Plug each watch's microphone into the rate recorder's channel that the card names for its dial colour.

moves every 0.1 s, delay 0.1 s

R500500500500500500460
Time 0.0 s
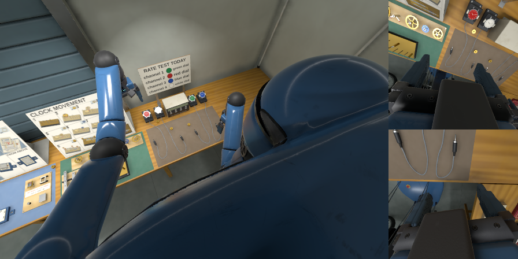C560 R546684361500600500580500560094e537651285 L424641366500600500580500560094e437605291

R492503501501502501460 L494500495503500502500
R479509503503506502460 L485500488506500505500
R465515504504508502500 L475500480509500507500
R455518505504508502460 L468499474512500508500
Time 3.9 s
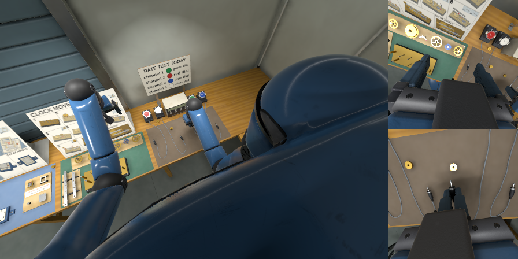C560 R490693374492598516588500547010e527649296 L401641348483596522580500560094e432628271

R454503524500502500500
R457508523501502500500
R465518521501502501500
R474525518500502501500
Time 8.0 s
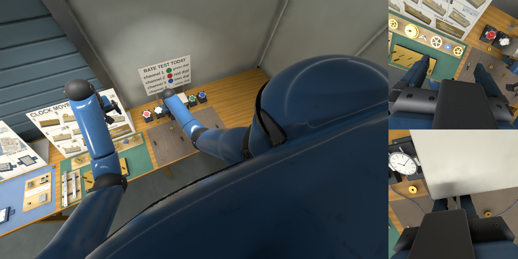C560 R463700393493599516591500542028e511638317 L401641347483596522580500560094e432628270

R515485467500497500500
R519494459500496500500
R519501457500494500500
R519506458499493500500
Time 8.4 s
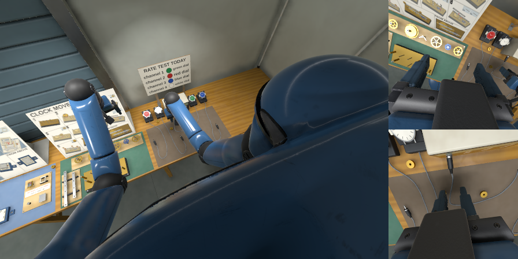C560 R470697378492598516588500548028e520646302 L401641348483596522580500560094e432628271

R519509459499493500500
R518512462500494500500
R515512466500494500500
R511509474500494500500
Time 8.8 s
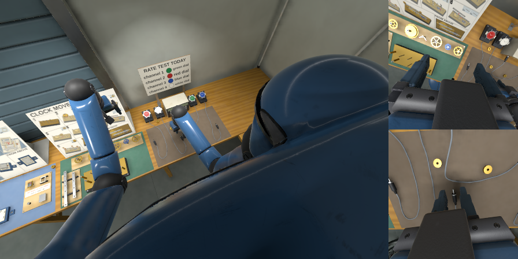C560 R478701361490598515583500556028e530650287 L401641348483596522580500560094e432628271

R508506482500496499500
R504504491499498499500
R501502498499499500500
R500500500
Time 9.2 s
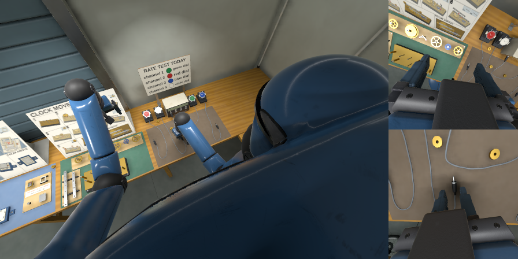C560 R480703356490599514580500560028e532651283 L401641348483596522580500560094e432628271

hold
R501501500500501500500
R501507500500503500500
R501513500500505500500
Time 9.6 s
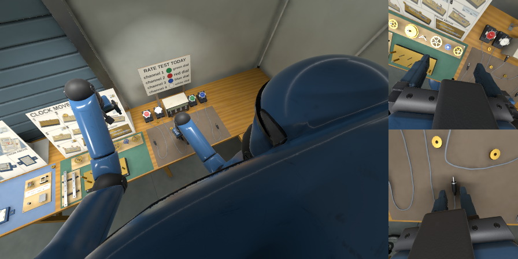C560 R480705356490599514581500558028e533651283 L401641348483596522580500560094e432628271

R501518500500507500500
R501520500501507500500
R501516500501504500500
R500510500
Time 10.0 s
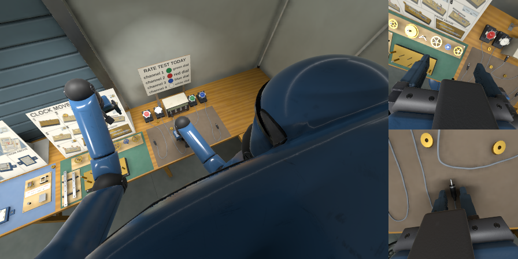C560 R481712356492598515586499551028e533651283 L401641348483596522580500560094e432628270

R500504500
R500501500
hold
R500501500500500500472
hold
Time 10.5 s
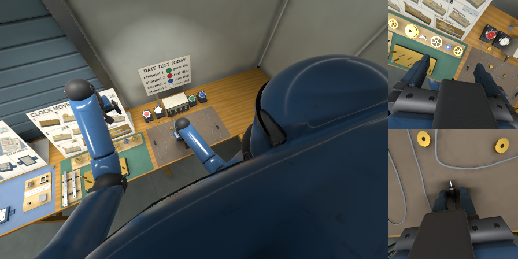C560 R480713356491598515586500551028e533651283 L401641348483596522580500560094e432628271

hold
hold
hold
hold
hold
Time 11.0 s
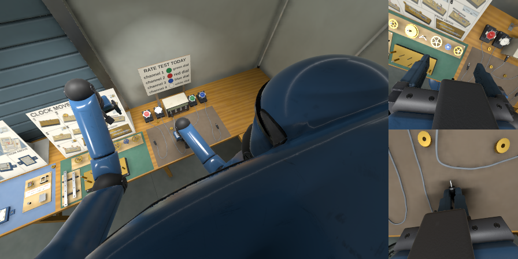C560 R480713356491598515586500551010e533651283 L401641348483596522580500560094e432628271

R501501500500500500500
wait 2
R501489502
R502476504
R502463508500501500500
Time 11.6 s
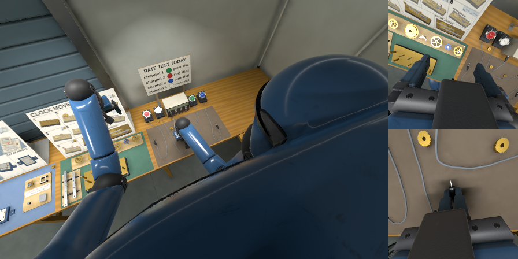C560 R481710357491598515586500551010e533651283 L401641348483596522580500560094e432628271

R504457514500502500500
R507463527500503500500
R510476540500503499500
R511489548499503499500
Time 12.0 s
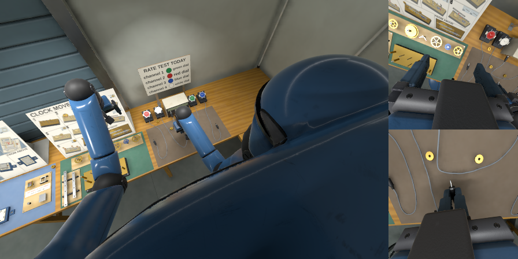C560 R483694366491598516588500548010e528650292 L401641348483596522580500560094e432628271

R512497551500503500500
R513503551501503500500
R513508549501503500500
R508517542
